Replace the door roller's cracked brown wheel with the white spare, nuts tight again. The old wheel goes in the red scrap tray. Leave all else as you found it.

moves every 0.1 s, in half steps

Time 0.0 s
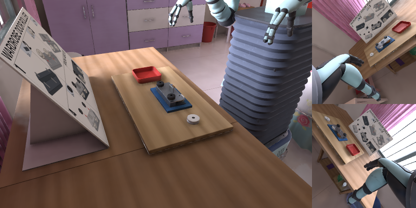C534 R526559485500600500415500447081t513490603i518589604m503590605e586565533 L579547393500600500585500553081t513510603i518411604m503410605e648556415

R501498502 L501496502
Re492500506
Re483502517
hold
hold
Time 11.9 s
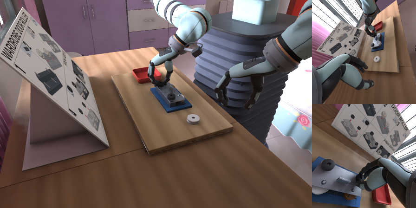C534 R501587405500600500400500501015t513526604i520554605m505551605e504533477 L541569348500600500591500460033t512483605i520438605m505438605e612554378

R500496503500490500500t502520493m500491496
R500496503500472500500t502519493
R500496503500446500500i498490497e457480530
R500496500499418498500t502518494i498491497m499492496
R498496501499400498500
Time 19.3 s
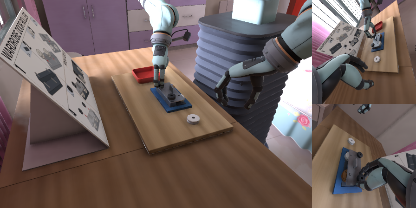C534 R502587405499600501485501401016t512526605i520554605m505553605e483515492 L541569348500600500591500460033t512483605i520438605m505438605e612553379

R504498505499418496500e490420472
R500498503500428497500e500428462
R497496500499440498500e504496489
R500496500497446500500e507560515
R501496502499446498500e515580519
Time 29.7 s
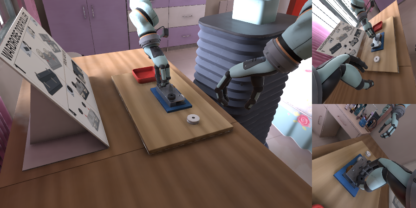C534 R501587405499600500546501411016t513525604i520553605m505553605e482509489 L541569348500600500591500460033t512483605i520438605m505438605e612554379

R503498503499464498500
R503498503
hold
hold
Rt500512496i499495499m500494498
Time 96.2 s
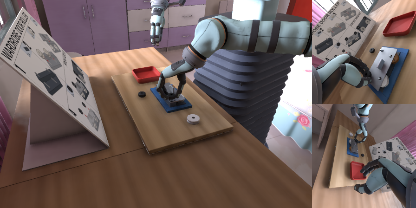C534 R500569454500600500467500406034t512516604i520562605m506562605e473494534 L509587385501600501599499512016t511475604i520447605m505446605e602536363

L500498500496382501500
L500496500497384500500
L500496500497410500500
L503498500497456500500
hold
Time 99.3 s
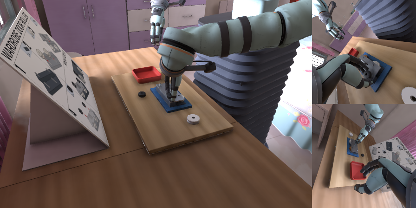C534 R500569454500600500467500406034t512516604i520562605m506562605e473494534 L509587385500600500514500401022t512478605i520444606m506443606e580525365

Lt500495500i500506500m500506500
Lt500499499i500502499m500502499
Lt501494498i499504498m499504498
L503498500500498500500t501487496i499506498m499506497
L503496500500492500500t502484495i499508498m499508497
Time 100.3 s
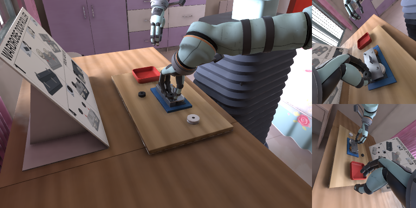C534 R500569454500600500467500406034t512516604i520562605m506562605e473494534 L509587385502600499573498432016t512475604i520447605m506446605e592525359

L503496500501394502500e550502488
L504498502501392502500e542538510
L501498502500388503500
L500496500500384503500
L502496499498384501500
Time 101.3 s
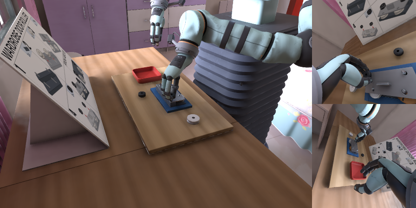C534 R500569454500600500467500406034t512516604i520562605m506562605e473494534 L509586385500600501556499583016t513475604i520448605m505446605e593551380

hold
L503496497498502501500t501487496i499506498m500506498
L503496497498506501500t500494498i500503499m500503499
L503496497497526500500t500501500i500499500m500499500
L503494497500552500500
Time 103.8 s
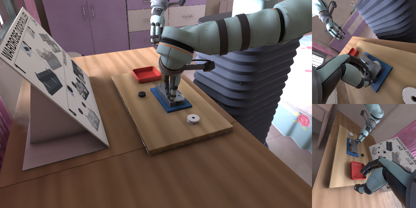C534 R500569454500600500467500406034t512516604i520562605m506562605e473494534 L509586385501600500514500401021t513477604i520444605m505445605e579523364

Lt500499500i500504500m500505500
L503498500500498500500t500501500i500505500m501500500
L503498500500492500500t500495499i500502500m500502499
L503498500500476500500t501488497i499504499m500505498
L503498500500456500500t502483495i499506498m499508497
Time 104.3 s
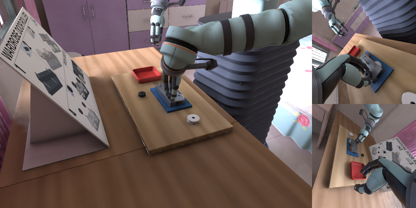C534 R500569454500600500467500406034t512516604i520562605m506562605e473494534 L509586385501600500528499404017t512476604i520446606m505446605e581524363

L503498500498424501500t502487496i499505498m500506497
L503498500498400501500t502486496i499506498m500507497
L503496500501396502500
L504498502501400502500i498507498
L502498506501402502500e541536506
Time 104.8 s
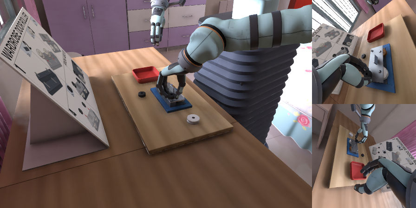C534 R500569454500600500467500406034t512516604i520562605m506562605e473494534 L509586385502600500592498462016t513475604i520446605m506446605e596521356

L502498506501396502500e537580532
L501498502498388501500
L500498500497384503500
L500498500497384503500
L500498500497384500500
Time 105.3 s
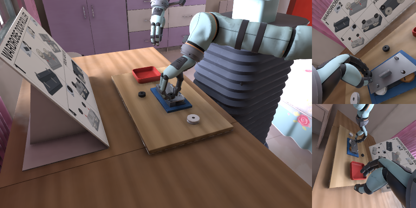C534 R500569454500600500467500406034t512516604i520562605m506562605e473494534 L509586385500600502578498562016t513475604i520446605m506446605e598542369

L501496502497408500500
L501494502497456500500
L501492502
L503490500497498500500
L503492500
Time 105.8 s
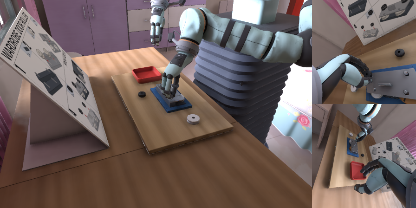C534 R500569454500600500467500406034t512516604i520562605m506562605e473494534 L509585385500600501556499583016t513475604i520446605m506447605e593550380

L501492502
L501492502
hold
hold
L500486500
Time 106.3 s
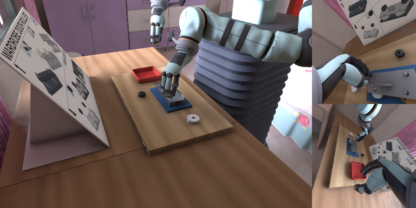C534 R500569454500600500467500406034t512516604i520562605m506562605e473494534 L509584385500600501556499583016t513475604i520446605m506447605e593550380

L495476497500502500500
L477482488500504500500
L461492480500504500500
L451502478500504500500
L451510478498506501500
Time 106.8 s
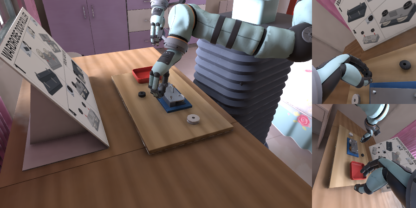C534 R500569454500600500467500406034t512516604i520562605m506562605e473494534 L499582381501600501559499581016t513475604i520446605m506447605e586546379

L464524481498508501500
L478536489498506501500e485486494
L491536495498506501500e493494498
L500532497e501502502
L503522500501502502500
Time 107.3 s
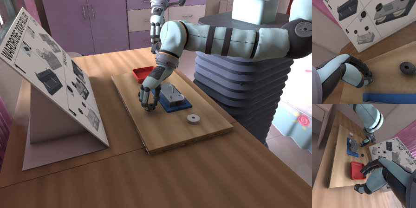C534 R500569454500600500467500406034t512516604i520562605m506562605e473494534 L495592379501600500563500578016t513475604i520446605m506447605e582544378

L503514500501502502500
L503508500
hold
hold
Lt501489497i500505498m499505498
Lt500496499i500502499m500502499
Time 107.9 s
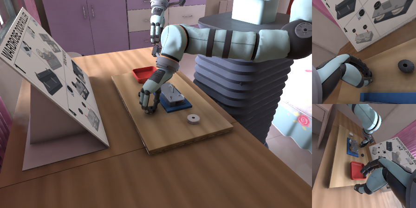C534 R500569454500600500467500406034t512516604i520562605m506562605e473494534 L495594379500600500563500578016t513475604i520446605m505447605e583544379

L503496500t500501500i500499500m500499500
Lt500502500i499499500m501499500
Lt500502500i499498500m500498500
L500496500t500502500i500498500m500498500
Lt500505500i500494500m500494500
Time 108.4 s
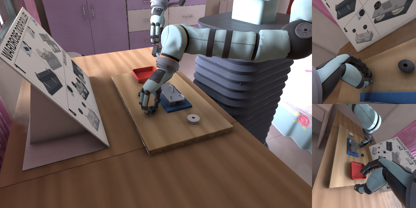C534 R500569454500600500467500406034t512516604i520562605m506562605e473494534 L495593379500600500563500578022t513478604i520444605m505444605e583544379

L501494502t500505500m500494500
L503486500
L503478500
L503462500
L504450502t500501500
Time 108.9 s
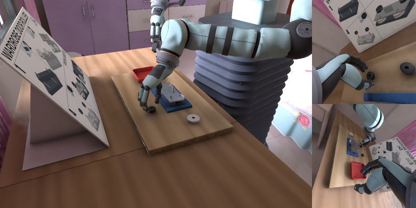C534 R500569454500600500467500406034t512516604i520562605m506562605e473494534 L495589379500600500563500578032t513483604i520438605m505438605e583544378

L506448508498508501500
L513450515498518504500
L524462527498526504500e527490476
L534478539498532504500e537494475
L546488553497534505500e543502480
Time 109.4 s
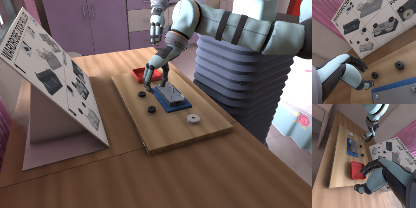C534 R500569454500600500467500406034t512516604i520562605m506562605e473494534 L499578384497600498576504564033t512483604i520438605m505438605e589542373

L552494561497536505500
L547500554497536505500
L535506543497532505500
L522512526497524503500
L509516511498516501500
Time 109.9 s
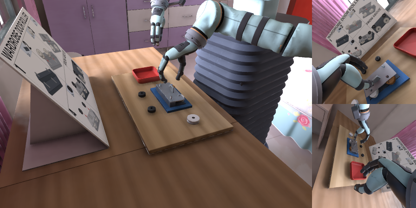C534 R500569454500600500467500406034t512516604i520562605m506562605e473494534 L510579397491600496592510539033t512483604i520438605m505438605e600543369

L504510502
L503504500500502500500
hold
hold
L501496502
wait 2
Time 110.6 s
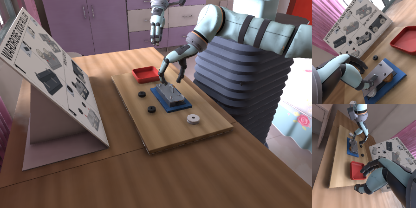C534 R500569454500600500467500406034t512516604i520562605m506562605e473494534 L510581397490599496593510536033t512483604i520438605m505438605e601543369

hold
L501506502t500495500i500504500m500505500
L503514503
L503516500500502500500i500504500m500505500
L501514502t500496500i500504500m500504500
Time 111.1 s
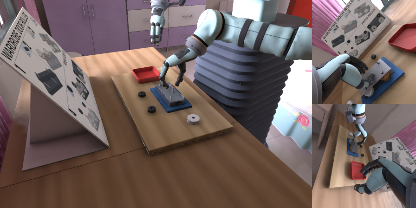C534 R500569454500600500467500406034t512516604i520562605m506562605e473494534 L510584397491599496593510535023t513479604i520443605m505443605e601544370

L501512502t500498500i500501500m500501500
L503508500t501492498i500503499m500503499
L503504500t501500500i501500500m500501500
Lt500495499i500502500m500503499
Lt499502501i500500501m500500501
Lt500498500i500501500m500501500
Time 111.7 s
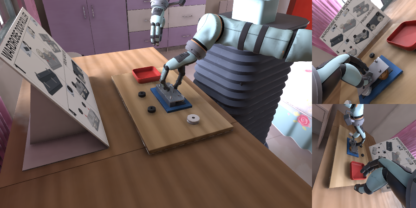C534 R500569454500600500467500406034t512516604i520562605m506562605e473494534 L510587397491599496593510535016t513474604i520445605m505446605e602544370

Lt500501501i500502500m500501501
Lt500497500i500505500m500505500
Lt500497500
Lt500496500i500505500m500505500
Lt500497500i500505500m500505500
Lt500497500i500505500m500505500
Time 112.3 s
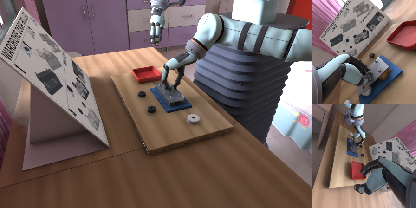C534 R500569454500600500467500406034t512516604i520562605m506562605e473494534 L510587397491599496593510535006t513470604i520452605m505453605e602544370

Lt500496500i500505500m500505500
Li500505500m500501500
Lt500492497i499505498m499505497
Lt503473486i496514493m498514491
Lt507460470i494521486m498522484
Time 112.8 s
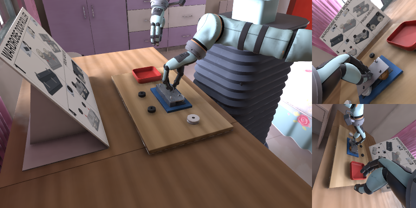C534 R500569454500600500467500406034t512516604i520562605m506562605e473494534 L510587397491599496593510535000t513467604i520456605m505456605e602544370

Lt508457465i494524484m497523482
L500494500t508458466i494525484m497524482
L500484500t508459467
L503476500
L503472500
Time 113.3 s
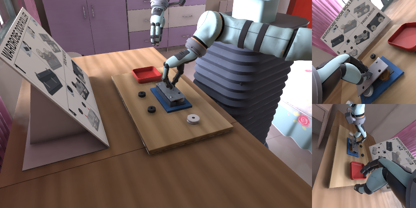C534 R500569454500600500467500406034t512516604i520562605m506562605e473494534 L510584397491599496593510535000t513465603i519456605m505456605e601544370

L501474502e492488491
L501482502
L501490502
hold
hold
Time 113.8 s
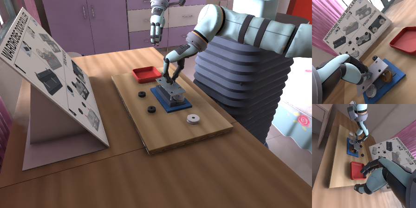C534 R500569454500600500467500406034t512516604i520562605m506562605e473494534 L510581397491599496593510535000t513465603i520455605m505456605e600542369

hold
Rt500495500i500505500m500505500 L503482500
L503468497
L508464488
R503498497500498500500 L517468473
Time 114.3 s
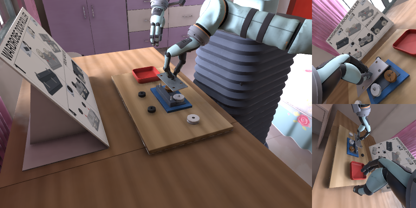C534 R500569454500600500467500406043t512512604i520567605m506567605e473494534 L511575395491599496593510535000t513465603i520455605m505456605e601540367

R505500483500490500500 L529474456
R509502464500482500500 L539482437
R515506439500476500500 L543488426
R517510416500472500500 L548492422
R521512405499468498500e503498402 L549492421
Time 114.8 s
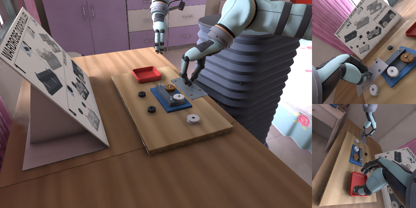C534 R503572438500600501488501401043t512512604i520567605m506567605e472495521 L522572376490599497593510535000t513465603i520455605m505456605e616531359

R521512403497466500500e510492396 L548492422
R520512401497464500500e520488391 L546490424
R521512403500464500500 L546490424
R519514412500466500500 L548492422
R518516424499468498500 L548492422
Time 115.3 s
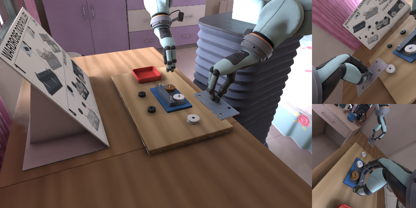C534 R508577412501600502521502402043t512512604i520567605m506567605e478489491 L535571354491599497593510535000t513465603i520455605m505456605e632516354

R511520444497472500500e549478411 L546490424
R505524465497476503500e521530465 L546490426
R501526486496484501500 L539490434t507460468i493526484
R498524501497492500500 L531490446
R498514504 L525492461
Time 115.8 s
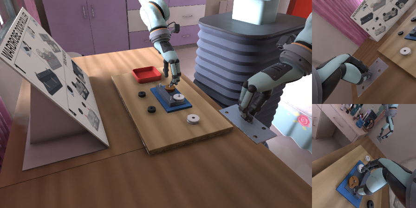C534 R509584405501600500536500407043t512512604i520567605m506567605e484494482 L545569336490599497593510535000t513465603i520456605m505456605e640503354

L518496475
L511496488
hold
L500496503
hold
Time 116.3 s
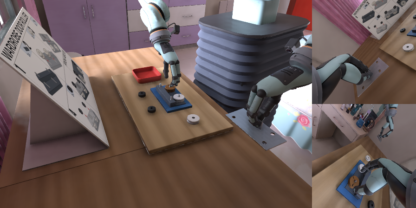C534 R509584405500600500536500407043t512512604i520567605m506567605e484495481 L547569333491599497593510535000t513465603i520456605m505456605e641501354

hold
hold
R504496505 L501494504
R504496507 L499494506
hold
R503496503500498500500
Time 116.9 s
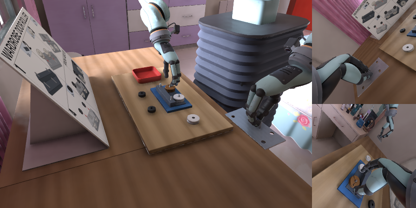C534 R509584405500600500536500407043t512512604i520567605m506567605e484494481 L547569333491599497593510535000t513465603i520456605m505456605e641501354

L501496504
R501498504
R501504504
R503514503
R503522503
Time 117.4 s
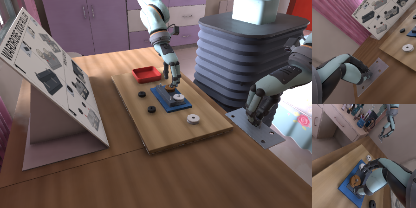C534 R509586405500600500537500407043t512512604i520567605m506567605e484497482 L547569333491599497593510535000t513465603i520456605m505456605e641501354

R503524503
R503522503
R501516502
R503508503
hold
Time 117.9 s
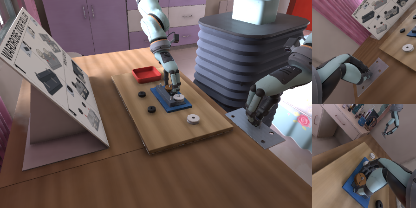C534 R509591405501600500537500407043t512512604i520567605m506567605e485502481 L547569333491599497593510535000t513465603i520456605m505456605e641501354

R501498504
hold
Rm499500500
Rt501506500i500495500m500495500
hold
Ri500495500
Rt500504500i500495500m500495500 Lt507460469i492526483m497524483
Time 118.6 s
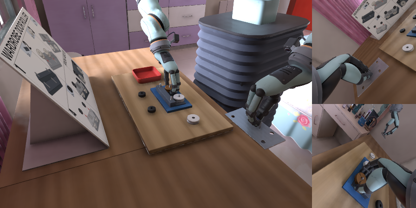C534 R509591405501600500537500407035t513517604i520564606m506563605e485502482 L547569333491599497593510535000t513465603i520456605m505456605e641501354

Rt500504500i500495500
Rt500499500i500494500m500495500
Ri500494500m500501500
Ri500494500m500501500
Ri500493500
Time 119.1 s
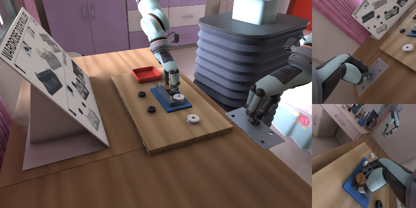C534 R509591405501600500537500407032t513516605i520559606m506561605e485502482 L547569333491599497593510535000t513465603i520456605m506456605e641501354

Rt500505499i500497499m500497499
Rt501511498i499496498m499495499
Rt501515497i499493498m499493498
R501492504
R503480503i499492498m500494498
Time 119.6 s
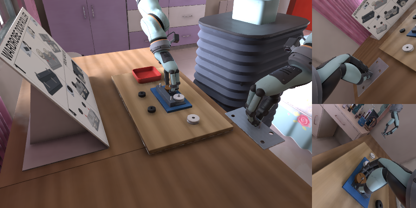C534 R509591405501600500537500407027t513519604i520558606m505559605e485501482 L547569333491599497593510535000t513465603i520456605m506456605e641501354

R503470503t501508499i499494498m500496499
R503464503
R498458507498502501500e496462501
R494456515t501510498i499495499e494452505
R486464530500510500500e488460517
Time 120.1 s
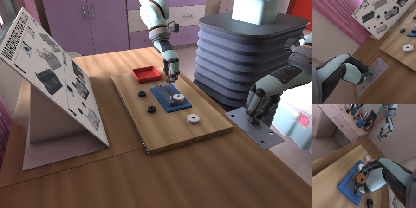C534 R508582406500600499536499407028t513517604i520557605m505558605e483491482 L547569333491599497593510535000t513465603i520456605m506456605e641501354

R479480543502524499500t501512498i499494499m500495499e474492544
R467490558502536499500t501510498m500496499
R453496572500544500500t501511498m500495499
R445500578500550500500t501513497i499493498m500494498
R448504576500552500500i499492498
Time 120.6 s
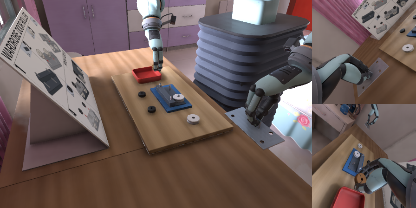C534 R497579422500600500502500400027t513518604i520557605m505558605e474498505 L546569333491599497593510535000t513465603i520456605m506456605e641501354

R461508563500550500500
R473518543501546502500
R485526525501536502500
R495528512500526500500
R499520506500516500500t500511498i499494499m500495499
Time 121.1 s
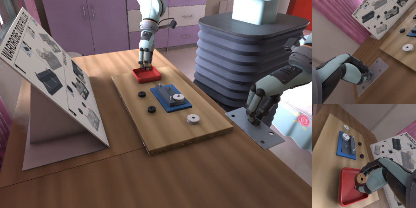C534 R490585432500600500464500407027t513518604i520557605m505558605e474509517 L547569333491599497593510535000t513465603i520456605m506456605e641501354

Rt500509498i499495499m500496499
R501500502
hold
hold
Lt507460470i492527482m497525481
hold
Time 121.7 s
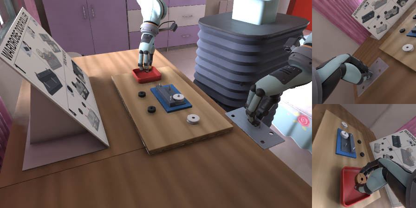C534 R490586432500600501462500408028t512518604i520557606m505558605e475511517 L547569333491599497593510535000t513465603i520456605m506456605e641501354

hold
hold
R501510502
R500522503
R500522503
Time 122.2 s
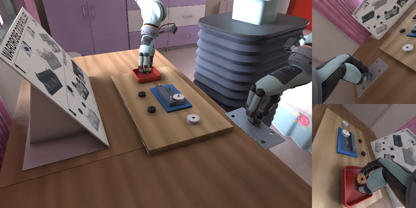C534 R490589432500600501462501408028t512518604i520557606m505558605e475512517 L547569333491599497593510535000t513465603i520456605m505456605e641501354

R500518503497502500500
R501514502e505508496
R501510502
hold
R500500503
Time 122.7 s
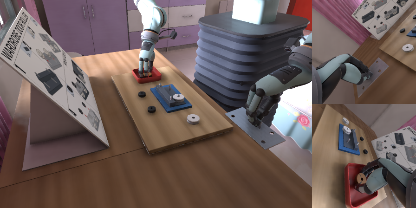C534 R490593432500600500461500408028t512518604i520557605m505558605e476515516 L547569333491599497593510535000t513465603i520456605m505456605e641501354

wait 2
Rt501508499i500496499
Rt500503500i500499500m500499500
Rt500499500i500501500m500501500
Rt500499500i500502500m500502500
R501498504t500498500i500502500m500502500
Rt500498500i500503500m500503500
Rt500495500i499505500m500504500
R501496502t500495500
R501488502t500495500i500504500
